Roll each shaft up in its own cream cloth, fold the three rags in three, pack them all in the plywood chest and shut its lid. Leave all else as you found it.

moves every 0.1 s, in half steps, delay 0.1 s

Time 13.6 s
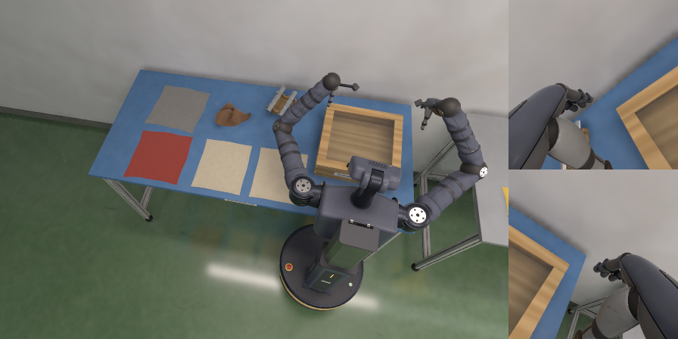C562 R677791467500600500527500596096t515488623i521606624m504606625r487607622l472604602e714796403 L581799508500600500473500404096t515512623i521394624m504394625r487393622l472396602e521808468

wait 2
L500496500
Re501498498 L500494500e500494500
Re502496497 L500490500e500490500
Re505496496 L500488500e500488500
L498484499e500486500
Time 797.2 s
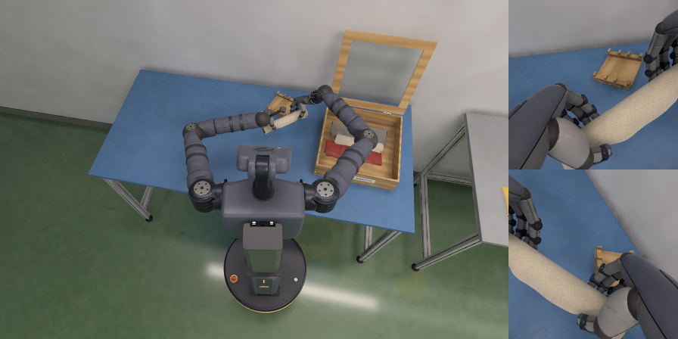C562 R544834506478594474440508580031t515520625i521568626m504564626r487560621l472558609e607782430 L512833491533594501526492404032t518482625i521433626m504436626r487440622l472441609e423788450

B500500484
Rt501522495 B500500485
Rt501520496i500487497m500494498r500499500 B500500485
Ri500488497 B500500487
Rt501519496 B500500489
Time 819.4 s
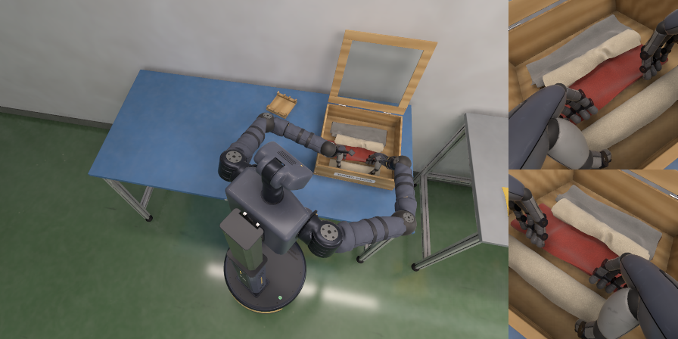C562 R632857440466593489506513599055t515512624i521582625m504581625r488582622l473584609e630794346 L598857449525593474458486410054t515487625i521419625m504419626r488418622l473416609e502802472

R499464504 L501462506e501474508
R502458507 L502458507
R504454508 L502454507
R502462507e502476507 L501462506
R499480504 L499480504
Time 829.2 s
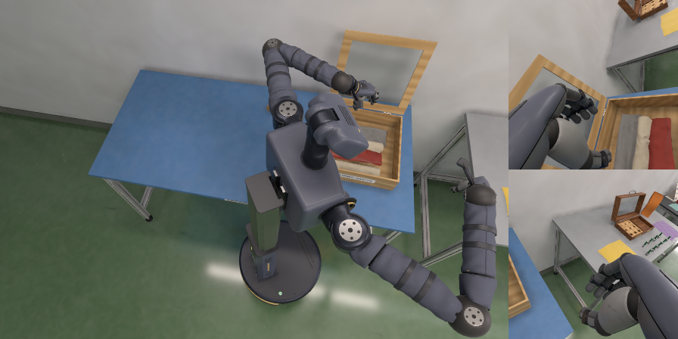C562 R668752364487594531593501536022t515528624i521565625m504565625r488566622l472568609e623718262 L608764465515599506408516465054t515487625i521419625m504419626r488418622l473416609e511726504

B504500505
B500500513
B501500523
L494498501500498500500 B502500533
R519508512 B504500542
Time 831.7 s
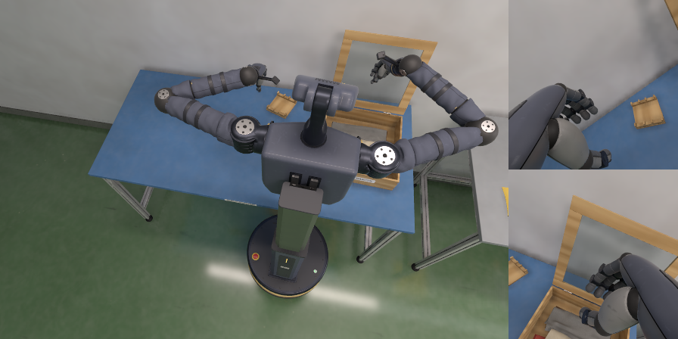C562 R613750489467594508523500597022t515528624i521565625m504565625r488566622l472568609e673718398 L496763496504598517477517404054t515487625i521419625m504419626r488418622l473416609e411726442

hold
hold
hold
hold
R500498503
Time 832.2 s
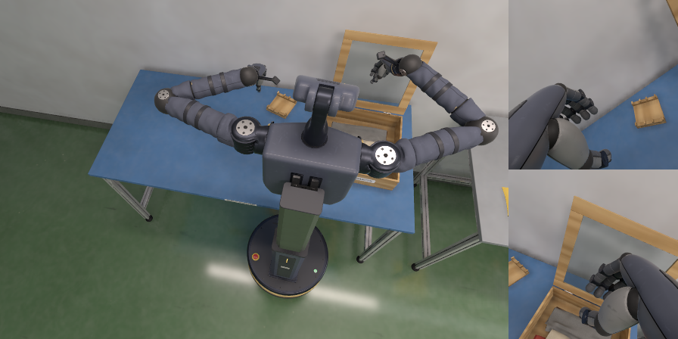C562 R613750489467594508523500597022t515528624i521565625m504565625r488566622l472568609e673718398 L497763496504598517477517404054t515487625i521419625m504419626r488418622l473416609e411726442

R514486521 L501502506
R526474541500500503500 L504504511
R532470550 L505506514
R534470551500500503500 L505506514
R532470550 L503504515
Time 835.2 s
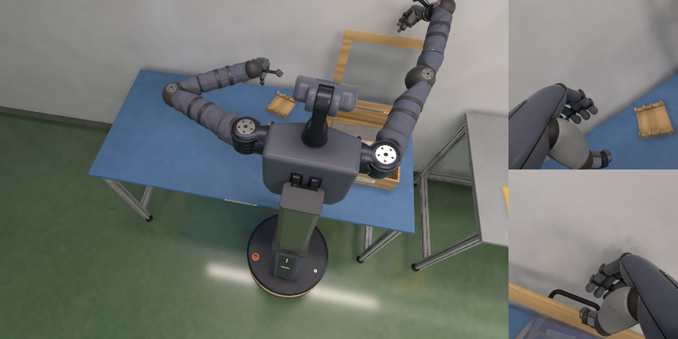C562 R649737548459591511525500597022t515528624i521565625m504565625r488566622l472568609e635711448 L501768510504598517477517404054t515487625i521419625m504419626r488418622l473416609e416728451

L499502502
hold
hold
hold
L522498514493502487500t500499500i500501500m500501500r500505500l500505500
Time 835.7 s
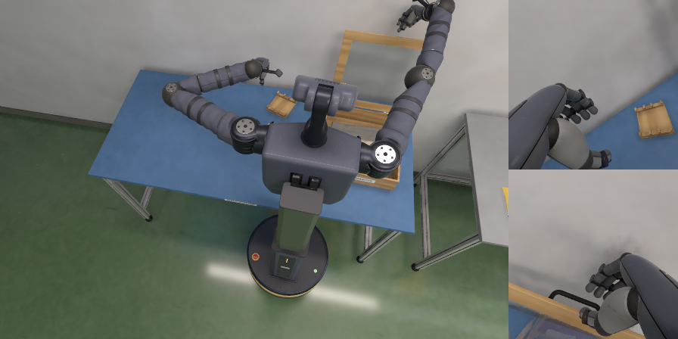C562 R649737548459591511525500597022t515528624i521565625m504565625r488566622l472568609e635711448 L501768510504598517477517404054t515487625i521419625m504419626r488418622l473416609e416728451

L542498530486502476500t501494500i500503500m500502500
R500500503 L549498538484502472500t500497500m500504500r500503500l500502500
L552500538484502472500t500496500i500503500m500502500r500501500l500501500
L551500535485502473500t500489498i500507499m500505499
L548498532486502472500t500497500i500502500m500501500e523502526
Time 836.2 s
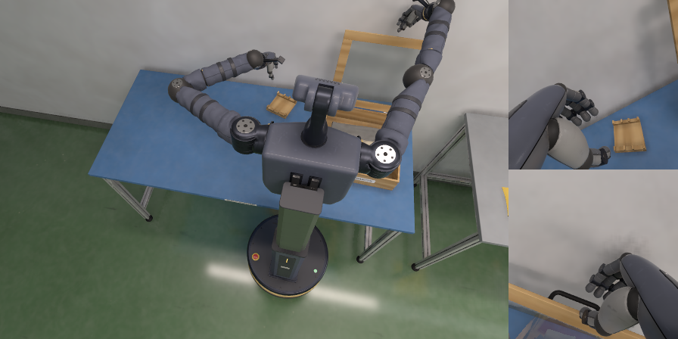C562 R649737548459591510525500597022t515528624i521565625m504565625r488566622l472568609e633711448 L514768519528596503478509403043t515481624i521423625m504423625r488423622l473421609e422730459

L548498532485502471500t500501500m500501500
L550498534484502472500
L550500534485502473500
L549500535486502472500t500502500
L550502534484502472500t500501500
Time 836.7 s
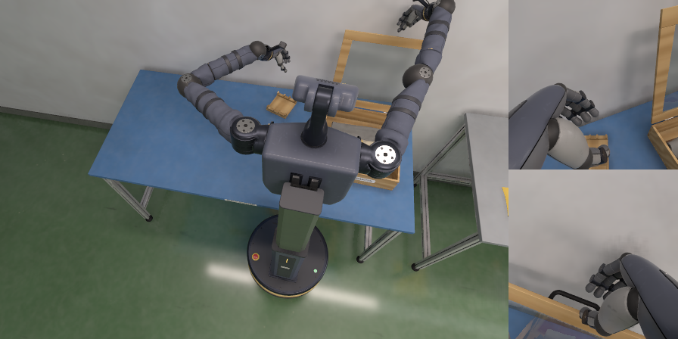C562 R649737548459591511525500597022t515528624i521565625m504565625r488566622l472568609e633711449 L529767528552585489477501403043t515482624i521424625m504424625r488423622l472421609e430732466

L551500535484502472500
L554502535485502473500
L556504536485500473500
L557504537486498476500
L560506537484496478500e555520527
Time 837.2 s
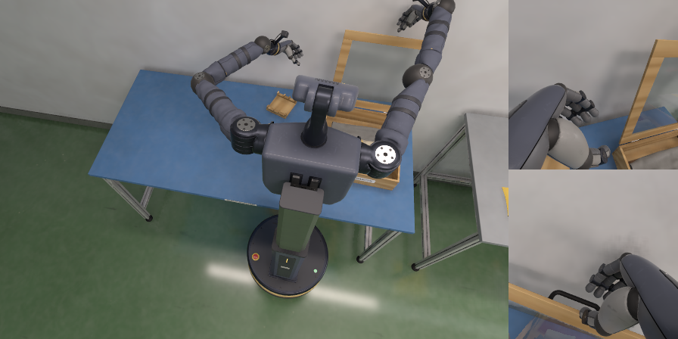C562 R649736548459591511525500597022t515528624i521565625m504565625r488566622l472568609e633711449 L544768538571566477475492403044t515482624i521424625m504424625r488423622l472421609e442739474

L563506536486496479500
L563508536486496479500
L561508535486494479500
L560508537486494479500
L562508538486496479500
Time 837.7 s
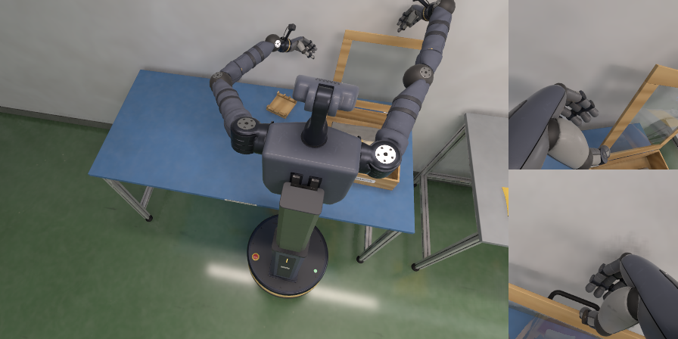C562 R649737548459591511525500597022t515528624i521565625m504565625r488566622l472568609e633711448 L562769548584547472477484404044t515482624i521424625m504424625r488423622l472421609e460747480

L563508536486496479500
L564508535485496481500
L565510530485496481500
L567514514489496484500
L564514502495496491500
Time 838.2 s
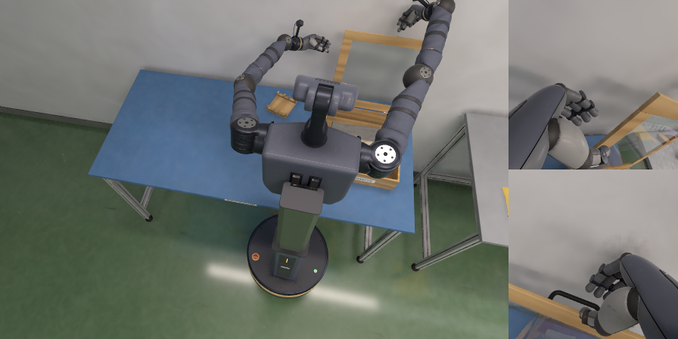C562 R649737548459591511525500597022t515528624i521565625m504565625r488566622l472568609e633711448 L580771557591527469475476406044t515482624i521424625m504424625r488423622l472421609e484753482

L538506499
hold
L497498500
hold
hold
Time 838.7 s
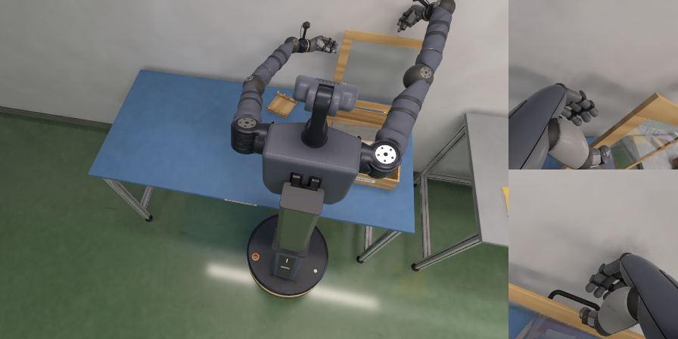C562 R649736548459591511525500597022t515528624i521565625m504565625r488566622l472568609e633711448 L585772557592525470476475406044t515482624i521424625m504424625r488423622l472421609e489754482

hold
L515504497
L527506491
L533508487
L531508486
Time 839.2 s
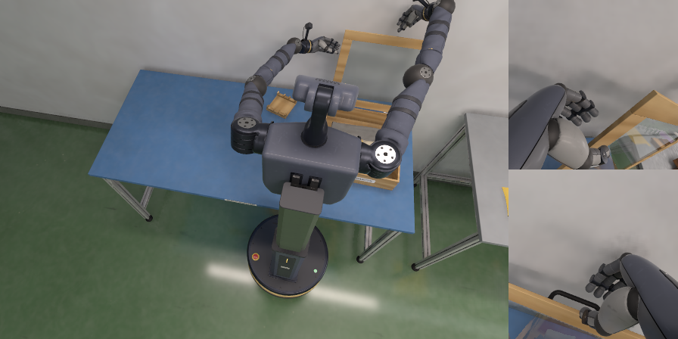C562 R649737548459591510525500597022t515528624i521565625m504565625r488566622l472568609e633711448 L590773556592525470476475406044t515482624i521424625m504424625r488423622l472421609e493754482

L530508488e518496499
L529508489
L516504495
hold
hold
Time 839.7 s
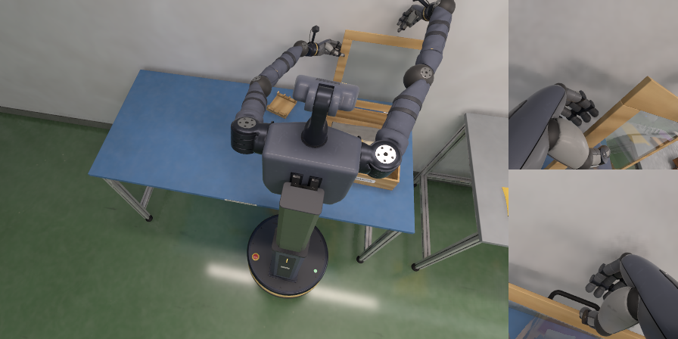C562 R649737548459591511525500597022t515528624i521565625m504565625r488566622l472568609e634711448 L595775554592525470476475406044t515482624i521424625m504424625r488423622l472421609e496754481

hold
hold
Lt500496500i500504500m500505500r500504500l500504500
L501500498t500495500i500505500r500505500
Li500505500m500505500r500505500l500504500
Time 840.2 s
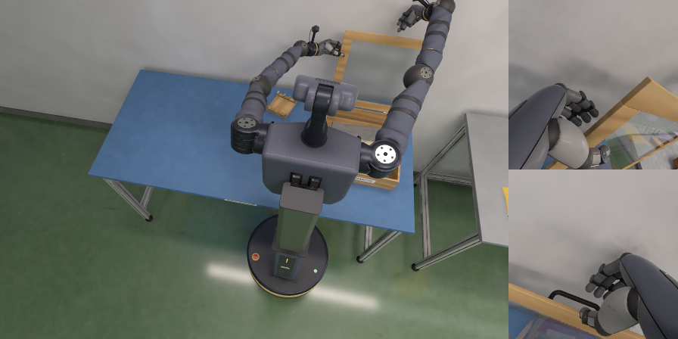C562 R649737548459591510525500597022t515528624i521565625m504565625r488566622l472568609e634711448 L595775554592525470476475406038t515480624i521427625m504427625r488426622l472424609e496754481

Lt500496500i500505500m500505500r500505500l500505500
Lt500496500i500505500m500505500r500505500
Lt500496500i500505500m500505500r500505500l500505500
Lt500496500i500505500m500505500r500505500l500505500
Lt500496500i500505500m500505500r500505500l500505500
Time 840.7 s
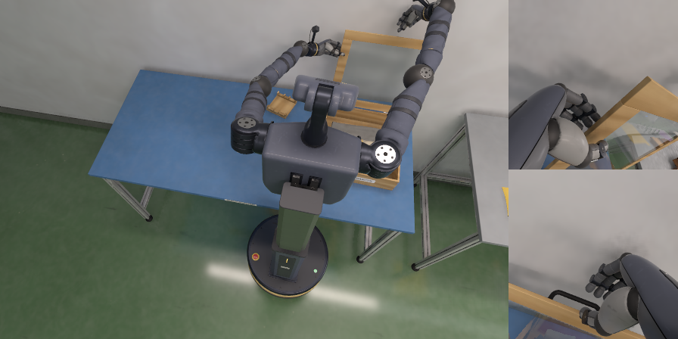C562 R649737548459591510525500597022t515528624i521565625m504565625r488566622l472568609e634711448 L595775554592525470476475406025t515474624i521434625m504435626r488433622l472431609e496754481

Lt500496500i500505500m500505500r500505500l500505500
Lt500495500i500505500m500506500r500505500l500505500
Lt500495500i500505500m500506500r500505500l500506500
Lt500495500i500505500m500506500r500505500l500506500
Lt500495500i500506500m500506500r500505500l500506500
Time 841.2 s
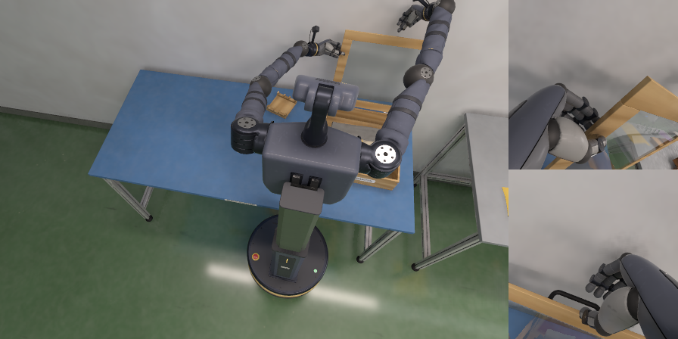C562 R649737548459591510525500597022t515528624i521565625m504565625r488566622l472568609e634711448 L595775554592525470476475406010t515467624i521442626m504443626r488441622l472439609e496754481

Lt500495500i500506500m500506500r500505500l500506500
Lt500495500i500506500m500501499r500505500l500506500
Lt500496499i500502499m500502498r500507500l500506500
Lt500491497i499504498m500503498r500503499
Lt501486495i499506497m500505498r500503499
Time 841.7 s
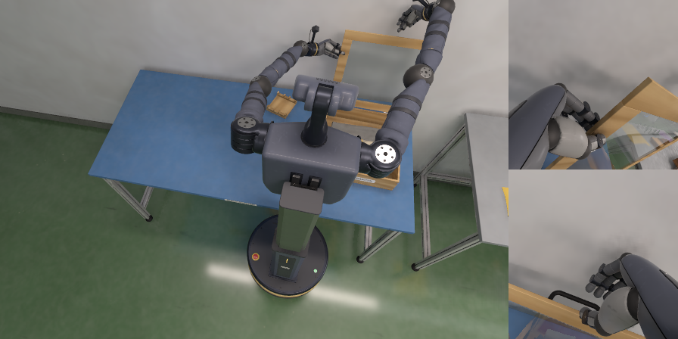C562 R649737548459591510525500597022t515528624i521565625m504565625r488566622l472568609e633711448 L595775554592525470476475406005t515465625i521446626m504445625r487446623l472448610e496754481

Lt501486495i499506497r501504498
Lt501485495i500507497m500505498r501503498l501502500
Lt501486495r501504498
hold
Lr500503499
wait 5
R496496492500500497500 L497496490503500500500
R491494483 L496494482506500499500
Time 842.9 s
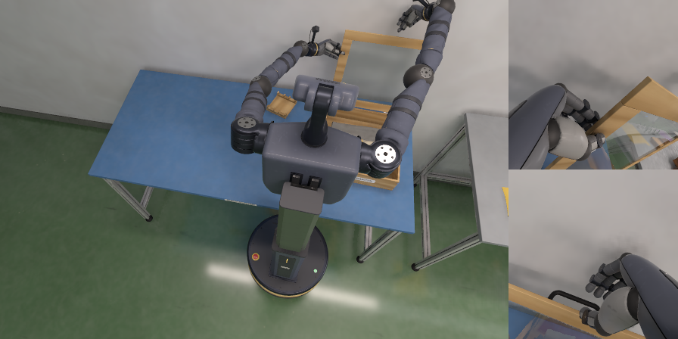C562 R649736548459591510525500597022t515528624i521565625m504565625r488566622l472568609e637712446 L595775554592525470476476406003t515464624i522446625m504446626r487446622l473451610e495754481

R490494474498500496500 L493494477507500498500
R488492470499500494500 L492494471510500497500
R485490471499498494500e539492462 L491494470511500496500
R484492472498498496500 L491494470509500495500
R485494473498500496500 L492494471510500497500
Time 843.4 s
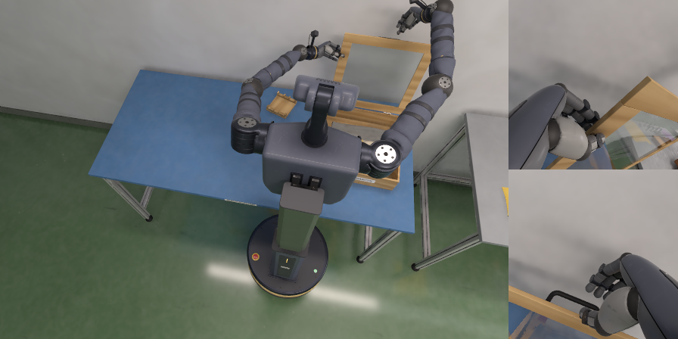C562 R646735542464593509524500597022t515528624i521565625m504565625r488566622l472568609e650712436 L593773547593526472476485404003t515464624i522446625m504446626r487446622l473451610e484758481

R486498472499500494500 L492496471510500497500
R488498470499500494500 L492496471510500497500r501504498
R488498470498500496500 L492496471510500497500
R488498470498500496500 L492498471510502497500e471496498
R486500472498500496500 L492498471511502496500
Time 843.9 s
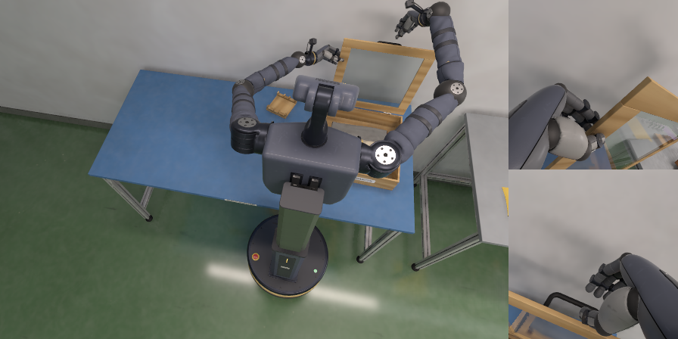C562 R643735534468595508525500597022t515528624i521565625m504565625r488566622l472568609e657711428 L592772539593526475476495403003t515464624i522446625m504446626r487446622l473451610e476758480

R486500472498500496500 L492498471511500496500
R488500473498500496500 L492500471510500497500
R489500471499498494500 L494498472510500497500
R488500470498498493500 L493500469510500497500e479436517
R488500470496500495500 L493500469510500497500e487418520
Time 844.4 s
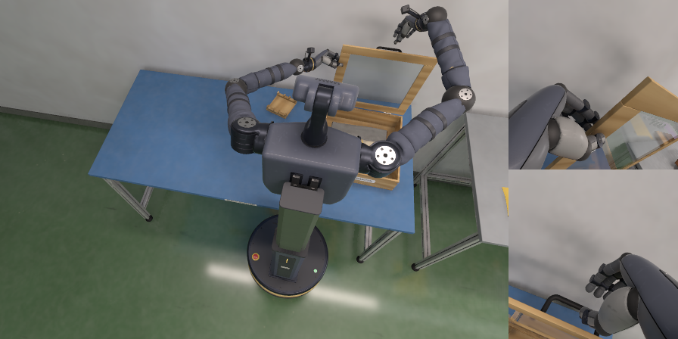C562 R640735526473596507525499597022t515528624i521565625m504565625r488566622l472568609e661711422 L590772532594526477475506403003t515464624i522446625m504446626r488446622l473451610e469750482

R488500470498500496500 L492500471510500497500e495442514
R489500471498500496500 L492502471510500497500
R486500472498500496500 L491502473510500497500
R486500472498500496500 L491504473510500497500
R486500472499500494500 L492504471510500497500
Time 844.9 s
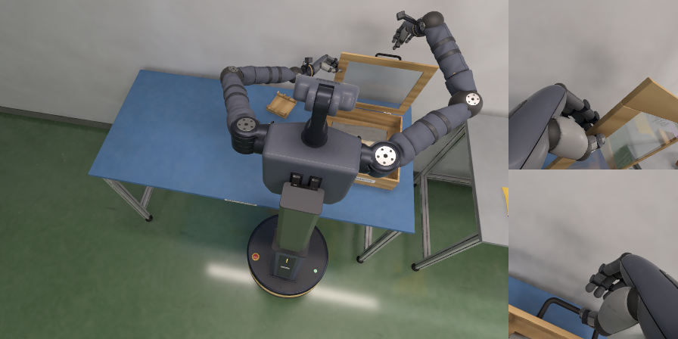C562 R637735518478597506525500597022t515528624i521565625m504565625r488566622l472568609e664710417 L588773524595526480476516404003t515465624i522446625m504446626r488446622l473451610e466741483

R488500476 L493502477510500497500
L497500488
R500500497498500499500 L500500497
hold
hold
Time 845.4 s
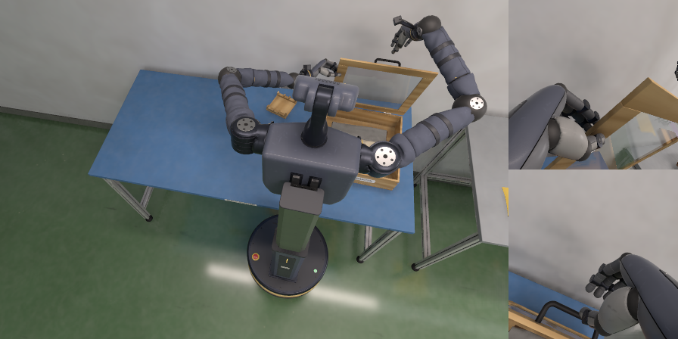C562 R635735514480598505525500597022t515528624i521565625m504565625r488566622l472568609e665710415 L587774520595525482476521405003t515465624i522447625m504446626r488446622l473451610e465742483

hold
R500498497
hold
R498504499
R496516499
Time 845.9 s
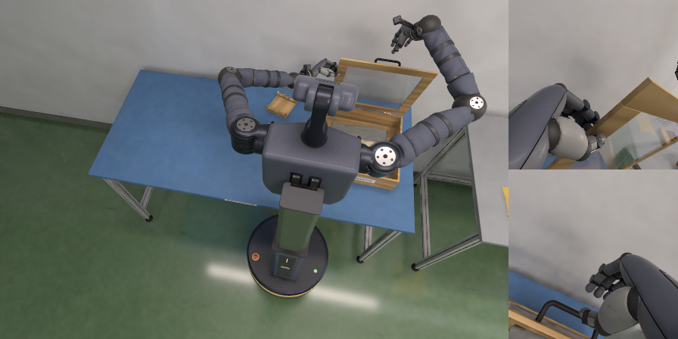C562 R635735514480598505525500597022t515528624i521565625m504565625r488566622l472568609e665710415 L587774520595525482476521405003t515465624i522447625m504446626r488446622l473451610e465742483

R492526497e503500492 Lt503485495i499506498m501504499
R494528495e505502491
R494526495
R492528497
R492528497
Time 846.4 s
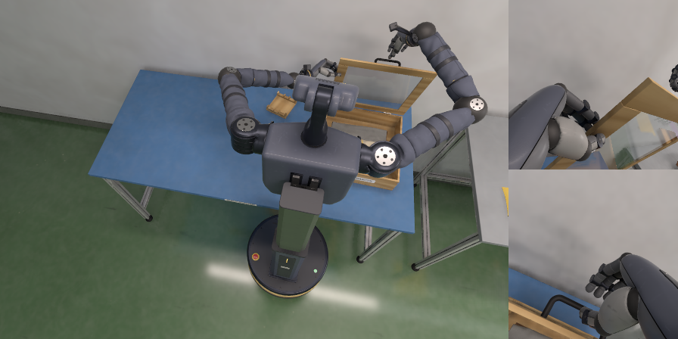C562 R633743513480598505525500597022t515528624i521565625m504565625r488566622l472568609e666712413 L587774520595525482476521405003t515465624i521447625m504446626r488446622l473451610e465742483

R494528498
R493528499
R494528501
R494528501
R494528501
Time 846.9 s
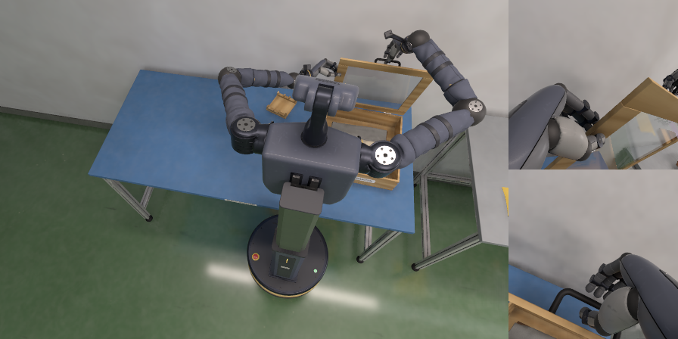C562 R631751513480598505525500597022t515528624i521565625m504565625r488566622l472568609e667715413 L587774520595525482476521405003t515465624i521447625m504446626r488446622l473451610e465742483

R494524501
R497512500
hold
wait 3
R502502501
hold
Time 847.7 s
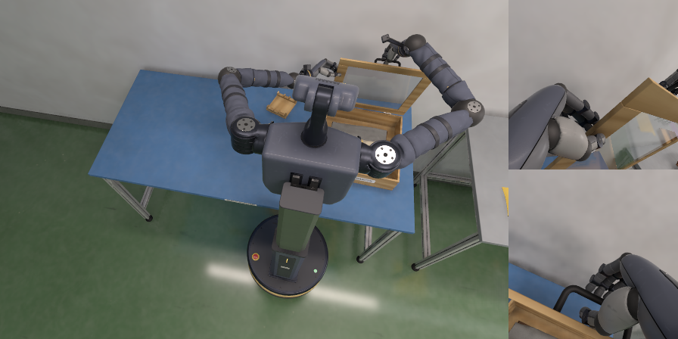C562 R631754514480598505525500597022t515529624i521565625m504565625r488566622l472568609e667716414 L587774520595525482476521405003t515465624i521447625m504446626r488446622l473451610e465742483

hold
hold
Rt500502500i500498500m500498500r500497500l500498500
Rt500505500i500495500m500496500r500495500l500495500
Rm500496500r500495500l500495500
Rt500504500i500495500m500496500r500495500l500495500
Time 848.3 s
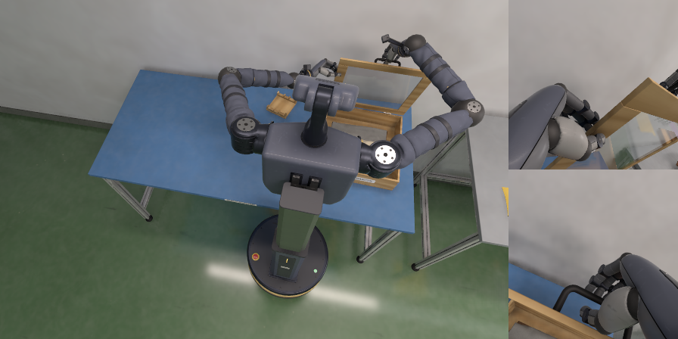C562 R631754514480598505525500597014t515532624i521561625m504562625r488562622l472564609e667716414 L587774520595525482476521405003t515465624i521447625m504446626r488446622l473451610e465742483

Rt500504500i500495500m500496500r500495500l500495500
Rt500504500i500495500m500496500r500495500l500495500
Rt500504500i500495500m500495500r500495500l500495500
Rt500504500i500495500m500495500r500495500l500495500
Rt500504500i500495500m500495500r500495500l500495500
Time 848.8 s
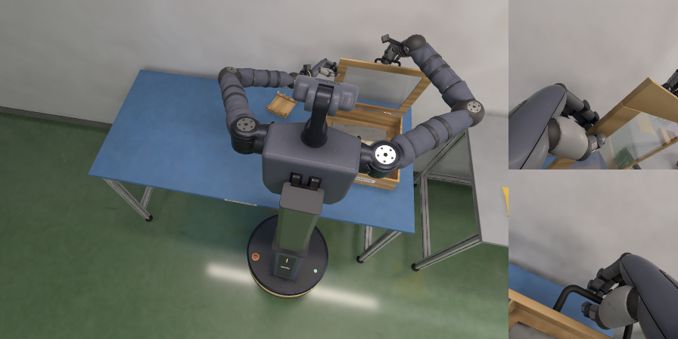C562 R631754514480598505525500597002t515538624i521554626m504555625r488555622l472556609e667716414 L587774520595525482476521405003t515465624i521447625m504446626r488446622l473451610e465742483

Rt500504500i500496500m500495500
Rt499504500
Rt500504498i499497498m500500499r500495500l500495500
Rt501512495i499492496m500499498
Rt502519492i499489495m500497498
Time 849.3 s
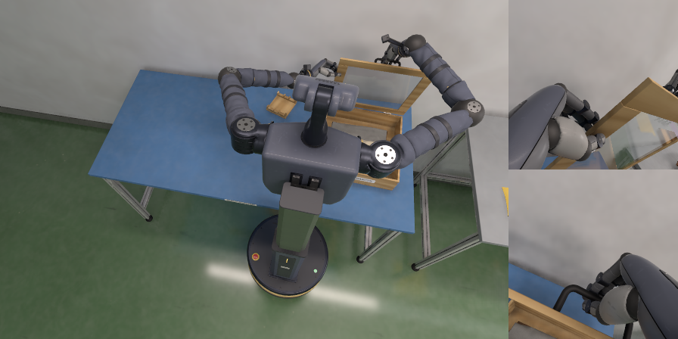C562 R631754514480598505525500597000t515541624i521551625m504551624r487548622l471550610e667716414 L587774520595525482476521405003t515465624i521447625m504446626r488446622l473451610e465742483

Rt502520492i499489496l501498499
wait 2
Rt503518492i499488495m500497499
hold
Rl501499500
R501498498500500500500i498488495
hold
Lt503487496i499504498m500504498
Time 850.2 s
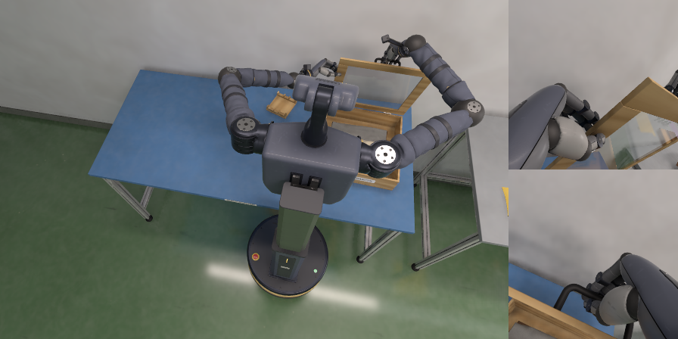C562 R631754514480598505525500597000t515543623i522551626m504549624r488547622l472550610e667716414 L587774521595525482476521405003t515465624i521446625m504446626r488446622l473451610e465742483

Lt501495498i500502499m500502499r500501499
Lt500501500i500499500m500499500r500499500
Lt500502500i500498500m500498500r500498500l500498500
Lt500503500i500497500m500497500r500497500l500496500
Lt500504500i500496500m500496500r500496500l500495500
Lt500509500i500489500m500488499r500488500l500484500
Ri498487494 Lt500516500i500482500m500481499r500483500l499476500
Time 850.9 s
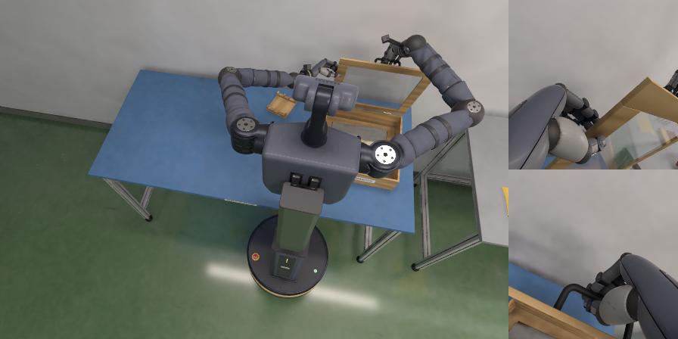C562 R631754514480598505525500597000t515543623i522551626m504549624r488547622l472550610e667716414 L587774520595525482476521405015t515470624i521440625m504440626r487440622l473444610e465742483

Lt500513500i500483500r500487500l500479500
Lt500508500r500490500
Lt500502500i500496500l500494499
hold
hold
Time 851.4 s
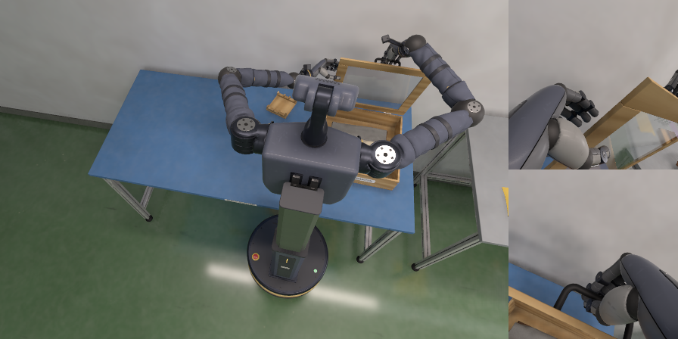C562 R631754514480598505525500597000t515543623i522550625m504549624r488547622l472550610e667716414 L587774520595525482476521405044t515483624i521424625m504424625r487424622l472421609e465742483

hold
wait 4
Rt503518492 L471492505
L439484511
Rl500499500 L424482509499500507500
L425484502502498514500
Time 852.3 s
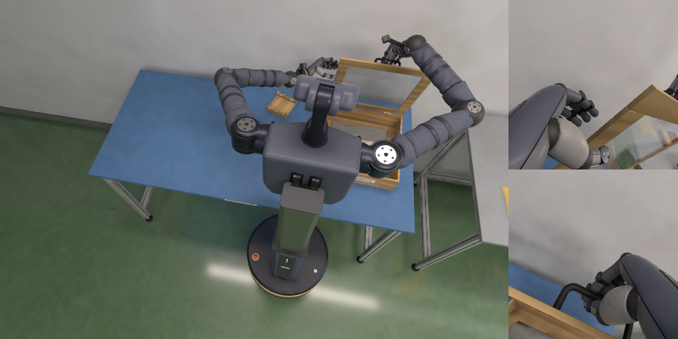C562 R631754514480598505525500597000t515543623i522550625m504549624r488547622l472550610e667716414 L578772522595526482476521405044t515483624i521424625m504424625r487423622l472421609e455740480

L428484495504496521500
Rl501498499 L431486492506496525500
L429486493505496526500
L428488492505496526500
L429488490505496526500
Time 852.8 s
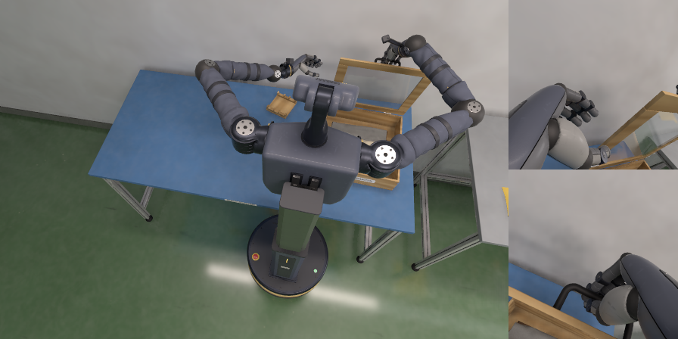C562 R631755514480598505525500597000t515543623i522550625m504549624r488547622l472550609e667716414 L558769521588546487476519405044t515483624i521424625m504424625r487423622l472421609e442718474

L431490492505496529500
L433490491507496531500
L438490492508494532500e493416464
L448492492508496526500e485452468
L469496494505500516500e485482481
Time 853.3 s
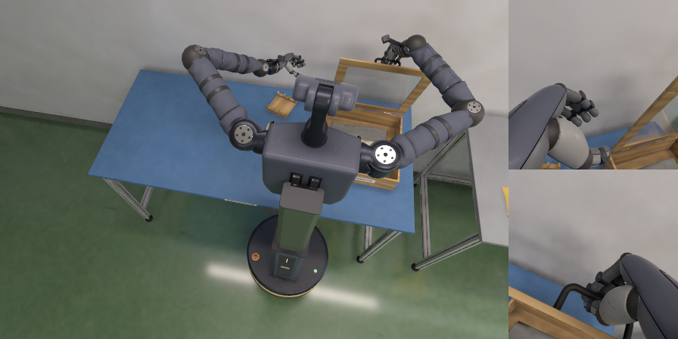C562 R631755514480598505524500597000t515543623i522550625m504549624r488547622l472550609e667716414 L539767518573568495476518404044t515483624i521424625m504424625r487423622l472421609e438698465

L488500499
hold
hold
hold
hold
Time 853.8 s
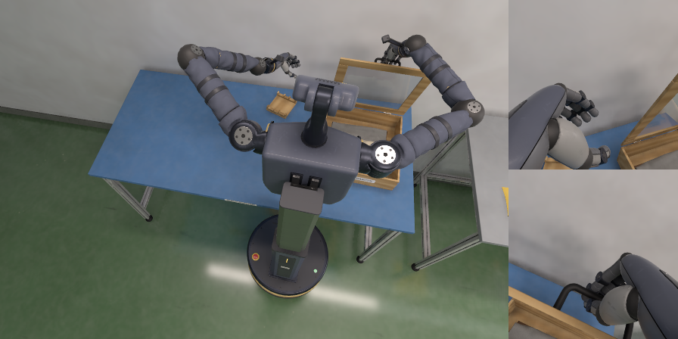C562 R631754514480598505525500597000t515543623i522550625m504549624r488547622l472550609e667716414 L537767518570572495475518405044t515483624i521424625m504424625r487423622l472421609e437697464

hold
R500496503 B499500500
R501496506 B497500500
R502498507 B496500500
R501498508 B494500500
R503496512i497487494 B492500500
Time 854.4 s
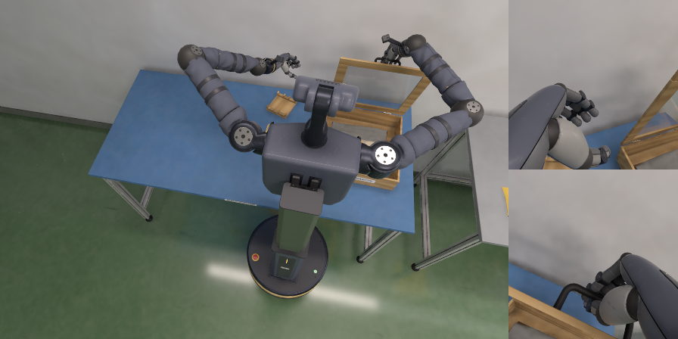C562 R631754514480598505525500597000t515543623i522550625m504549624r488547622l472550609e666716413 L536767517570572495475518405044t515483624i521424625m504424625r487423622l472421609e437697463

R503496515 B491500500
R504498518t503518492l501499500 B490500500
R507498521 B488500500
R507498523 B487500500
R506498525l501499499e487492520 B486500500
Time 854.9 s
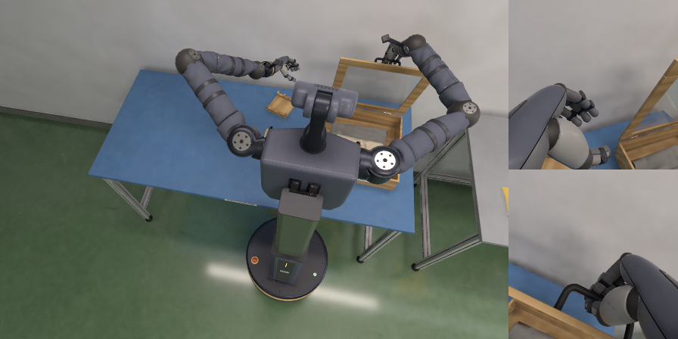C562 R631754514480598505524500597000t513542623i517551625m504549624r488547622l471550610e662717412 L535767511570572495475518405044t515483624i521424625m504424625r487423622l472421609e435697457

R508498526l500499499 B486500500
R508496529l499499500 B485500500
R509498530l499500500 B484500500
R509498530 B483500499
R508498529 B484500499
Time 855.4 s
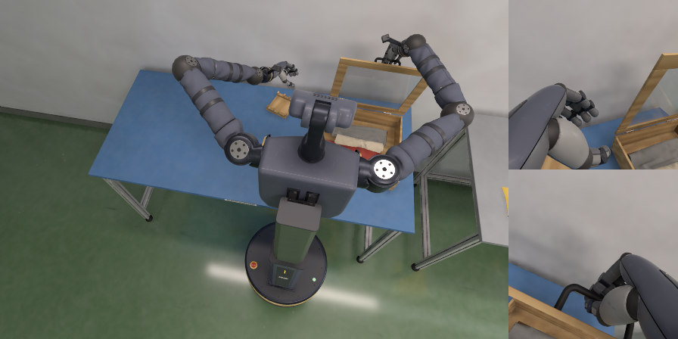C562 R631754514480598505524500597000t513543623i517551625m504549624r488547622l470550610e656716410 L533767503570572495475518405044t515483624i521424625m504424625r487423622l472421609e433697449

R508498529l499499500 B484500500
R509498530 B484500500
R509498530l499499500 B484500500
R509498527 B485500500
R508498526l499500500 B486500500
